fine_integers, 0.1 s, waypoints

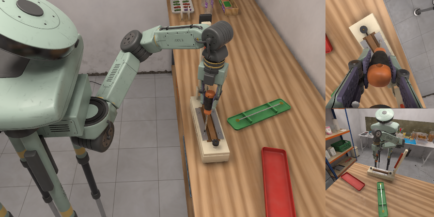R 625 77 242, 0 0 -100, -90 44 0, 31. Base. Camera 443 -657 889, 2 73 -68, 100 -4 -1
62463,7719,24198,-16546,26659,26,3093,0,0,0

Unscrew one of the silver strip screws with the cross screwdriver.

62208,7735,24200,-6615,30682,1,2166,7,21,2
